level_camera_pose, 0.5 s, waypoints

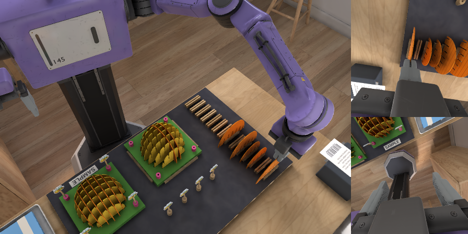R -382 545 376, 0 100 0, -90 0 -44, 94. L 278 711 363, 0 100 0, -64 0 77, 1. Base. Camera 847, -1 82 57, 100 1 0
R404636344500600500410500456094 L569678341500600500436500577001 B500500500

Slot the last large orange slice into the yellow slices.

L555654343500600500418500558000
